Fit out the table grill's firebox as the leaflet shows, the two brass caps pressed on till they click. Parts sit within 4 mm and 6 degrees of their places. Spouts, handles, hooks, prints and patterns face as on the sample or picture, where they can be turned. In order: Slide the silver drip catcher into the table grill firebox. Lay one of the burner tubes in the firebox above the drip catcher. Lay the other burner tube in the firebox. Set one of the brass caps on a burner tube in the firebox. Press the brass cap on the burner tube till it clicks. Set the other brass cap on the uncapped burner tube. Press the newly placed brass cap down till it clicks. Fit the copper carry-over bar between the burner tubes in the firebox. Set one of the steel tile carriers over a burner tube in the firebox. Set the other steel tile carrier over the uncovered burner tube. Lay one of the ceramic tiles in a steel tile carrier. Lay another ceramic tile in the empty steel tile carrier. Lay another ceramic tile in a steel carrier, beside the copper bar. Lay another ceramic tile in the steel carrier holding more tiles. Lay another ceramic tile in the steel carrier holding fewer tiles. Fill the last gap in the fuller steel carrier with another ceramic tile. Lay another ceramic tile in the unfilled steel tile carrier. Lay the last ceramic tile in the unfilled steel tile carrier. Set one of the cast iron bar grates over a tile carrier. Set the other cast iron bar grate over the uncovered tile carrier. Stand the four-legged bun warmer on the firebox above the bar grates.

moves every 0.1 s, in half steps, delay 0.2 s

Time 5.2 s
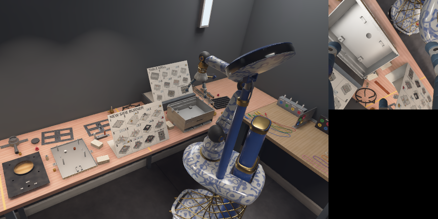C534 R580714631499600500445500417142t500418647i571541647m429541647e636668574

hold
B498499497
B493495490
B486490481
B478486472
B472482464
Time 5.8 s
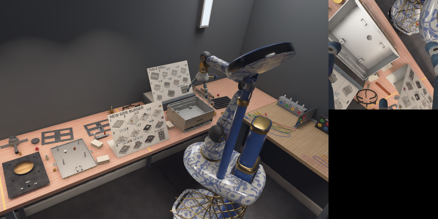C534 R584714632500600500443500418142t500418647i571541647m429541647e638668574

B467479457
B464477452
B461475448
B460474447
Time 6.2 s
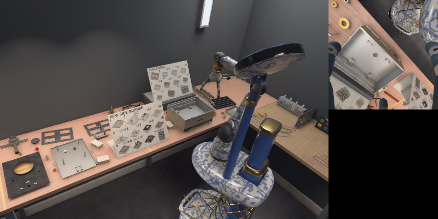C534 R610714635499600500434500425142t500418647i571541647m429541647e654668571

B460475448
B462476450
B465478454
B470481460
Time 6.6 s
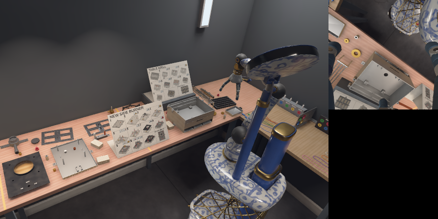C534 R646714634499600500423499436142t500418647i571541647m429541647e679668564

B475484468
B481488476
B489493485
hold
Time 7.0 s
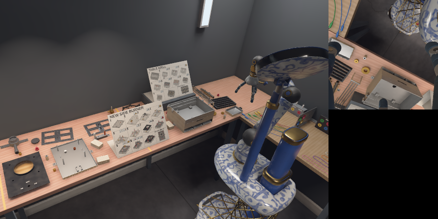C534 R670714629499600500416499445142t500418647i571541647m429541647e697668556

hold
hold
hold
hold
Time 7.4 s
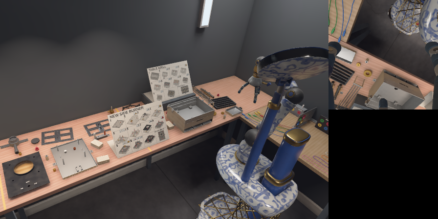C534 R674714628499600500415500447142t500418647i571541647m429541647e701668554

hold
R503514516t500503500i497499500m503498500
R507528536t500509500i493496500m507496500
R510544558500498500500t500512500i490494500m510494500
R514556572t500510500i491494500m509495500
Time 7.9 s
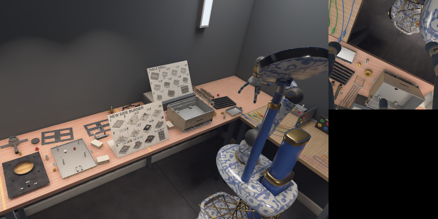C534 R674715630499600500415500447142t500419647i570540647m430540647e701668555

R517564582t500507500i492495500m508495500
R517568586t500506500i497498500m503498500
R515568585503498499500t500502500i500501500m499500500
R515568585t500502501i489494501m511494501
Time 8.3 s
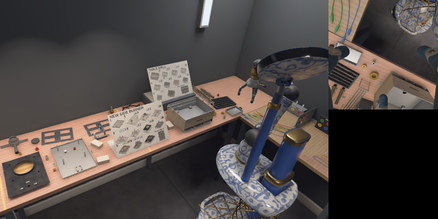C534 R677727644499600499416499446119t500432647i558533647m442534647e701671568

R517566586t500497500i499500500m501500500
R517568586502498501500t500500499i499499500m501500500
R517568588t500515500i485491500m515492500
R517568586t500502499i502501499m499501499
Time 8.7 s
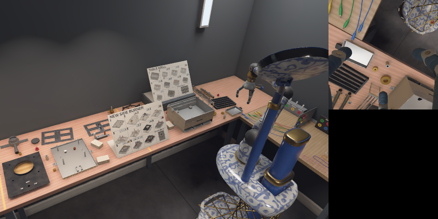C534 R680740660500600499416499445109t500435648i553531648m447530648e704682586

R515568585m496502499
R517568586503498499500
R517566582t500497500
R515560575
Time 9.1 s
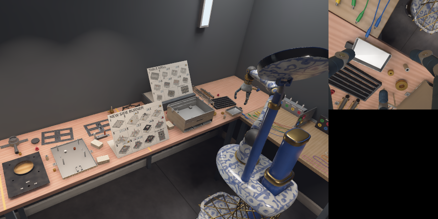C534 R684756681499600499417499444104t500439647i551530647m449530647e702696603

R512546559
R507532541
R506516521
R503504505501500498500
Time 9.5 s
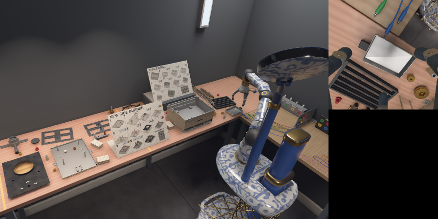C534 R687769697499600499418499443112t500436647i555532647m445532647e694711617

R502498501
hold
R500500500
R500502500
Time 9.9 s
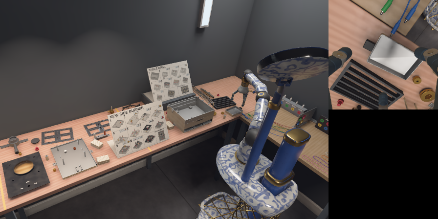C534 R688771699500600500418500443112t500436647i556532647m445532647e691714619

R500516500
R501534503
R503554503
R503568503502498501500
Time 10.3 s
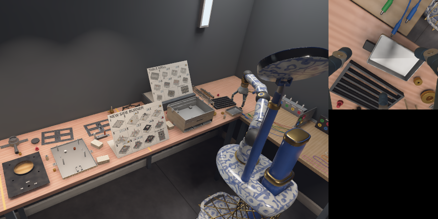C534 R688773699500600500418500443112t500436647i556532647m445532647e692715619

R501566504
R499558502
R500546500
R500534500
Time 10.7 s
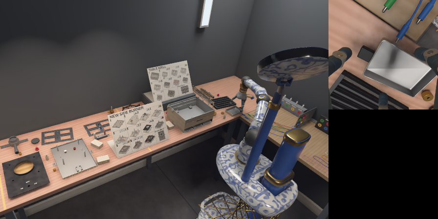C534 R689787700500600500418500443112t500436647i556532647m445532647e695720619

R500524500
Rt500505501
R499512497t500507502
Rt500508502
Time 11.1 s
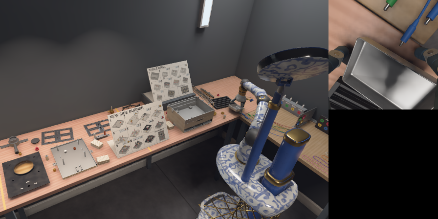C534 R689791701502600502418502443116t500431645i556532647m444532647e696722620

R499508497t500509502
R499500497t500510502
R499488497t500510502
R501472498t500510501
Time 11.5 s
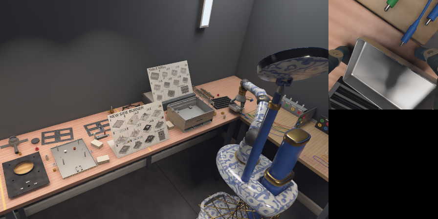C534 R689791701502600502418503443116t500431646i556532647m444532647e696722619

R503456503
R521446513t500501500
R538442525t500496500
R535454522t500495499
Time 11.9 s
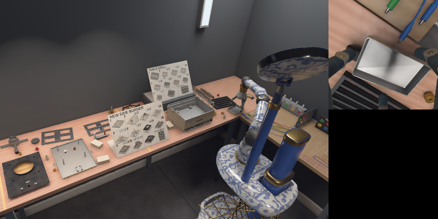C534 R690784701500600501418501443109t500442647i556532647m444532647e694720620

R518476508498502499500t500496499e421536533
Re451524519
hold
hold
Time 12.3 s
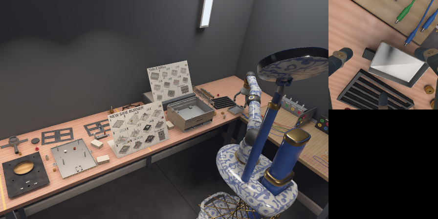C534 R696776705500600500418500443112t500437646i556532647m444532647e681726626

hold
R494490492501498498500
R487480477
R477470467499496497500
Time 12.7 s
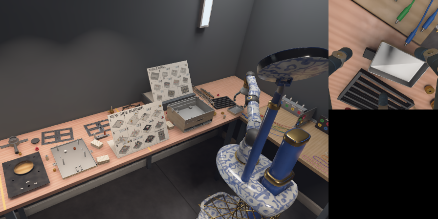C534 R695776705500600500418500443112t500436646i556532647m444532647e679727626

R456456473496494494500
R441444480493492489500
R450450485495492490500
R465466490496494494500
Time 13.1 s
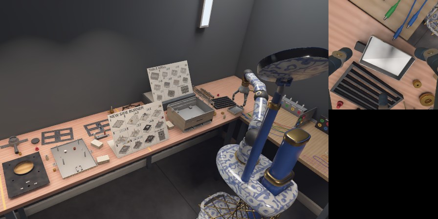C534 R689769699504600498420502440112t500436646i556532647m444532647e688713619

R484484497
hold
hold
hold
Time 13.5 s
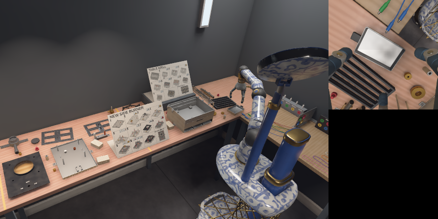C534 R683762697508600496422504437112t500436646i556532647m444532647e683708619

B500495500
B501484500
B501473501
B501469501
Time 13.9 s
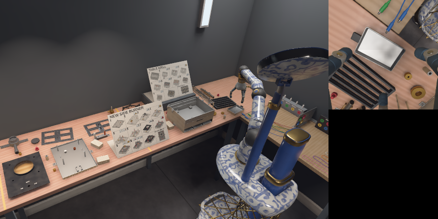C534 R683762698508600496422504437112t500436646i556532647m444532647e683709620

B501473501
B501484501
hold
hold
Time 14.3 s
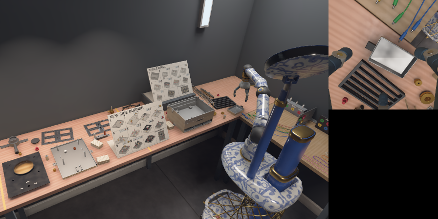C534 R694763705508600496422504437112t500436646i556532647m444532647e693709627

hold
hold
R500500500
hold
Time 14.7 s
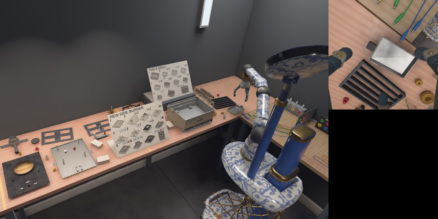C534 R693763705508600496422504437112t500436646i556532647m444532647e693709627

hold
R500504500
R500520500
R499544502
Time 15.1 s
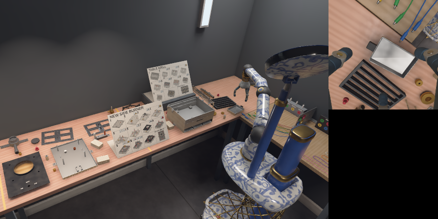C534 R693763705508600496422504437112t500436646i556532647m444532647e694709627

R499570504
R499590504499500497500
R501590504
R499580504
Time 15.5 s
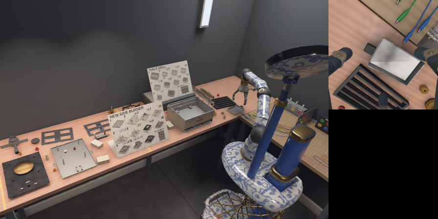C534 R693774706509600496422504437112t500436646i556532647m444532647e696711628

R500562500
R500544500
R500520500
R500506500
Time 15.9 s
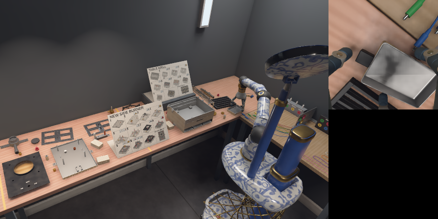C534 R693790706509599495422504437112t500436646i556532647m444532647e698718630

hold
hold
Rt500506500i495497500m505498500
Ri491495500m509495500
Ri496497500m504498500
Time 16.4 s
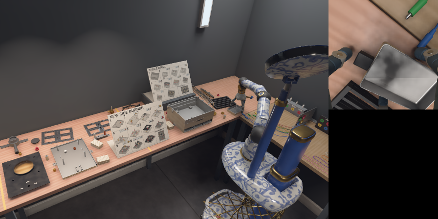C534 R693792706509599495422504437112t500436646i555532647m444532647e698719630

Ri496497500m500499500
Ri500501500m499501500
Rt500502500i500501500
Rt500503500
Rt500500501i497499500m502499500
Rt500503500i493496500m507496500
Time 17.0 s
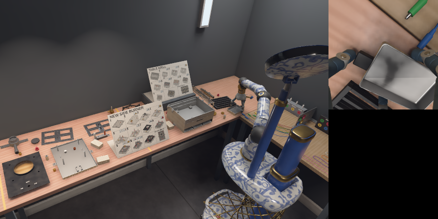C534 R693792706509599495422504437102t500443646i551529646m448530647e698719630

Rt500507500i488493500m512493500
Rt500509500i487493500m513493500
hold
R500488500
R499468497
R499440496
R500414494
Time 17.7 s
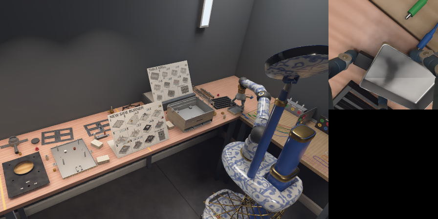C534 R693791706509599495422504437097t500444647i549528647m449528647e698719630

R494400487500504500500e487454489
R482398479500510500500e486444480
R464410463500520500500e493438472
R445432443499530502500e502434463
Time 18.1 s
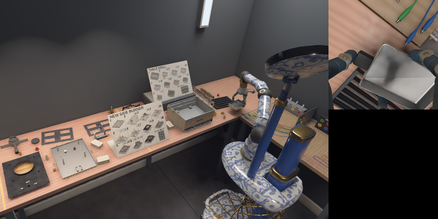C534 R692775705509599495422505438097t500444647i549528647m449528647e697711627

R432456433499536502500e504434457
R425476428499538502500e500436458
R422486425499540502500
R421490422499542502500
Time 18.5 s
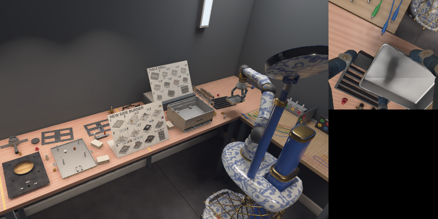C534 R682760694508600494411505455097t500444647i549528647m449528647e697696619

R421492422499544502500
R418490424499542504500e476454460
R418490424497542503500e471456461
R418490424497542501500e469458460
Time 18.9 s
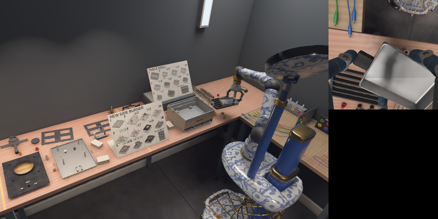C534 R665757678506600493401505485097t500444647i549528647m449528647e695684610

R420492424499542502500e467460459
R420494424499542502500m513495500e467464459
R420492424499542502500e465468461
R420492424499542502500e465470461
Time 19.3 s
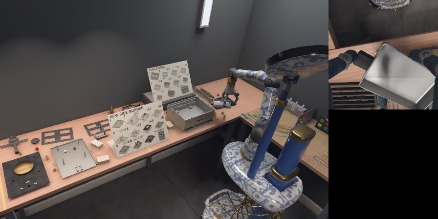C534 R647755661503600492401504516097t500444647i549528647m449528647e688674600

R420494424499542502500e464474463
R420496424497542501500e463478464
R421496427497540503500e465482467
R426496431497538501500e468486470
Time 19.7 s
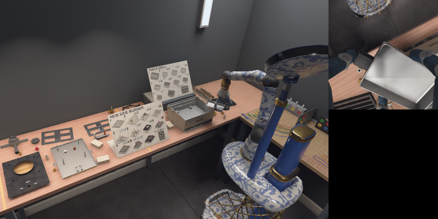C534 R630754645500600492411504546097t500445647i549528647m450528647e680668592

R438498441499532502500
R455498457499522502500
R473498474497514501500
Ri487495500
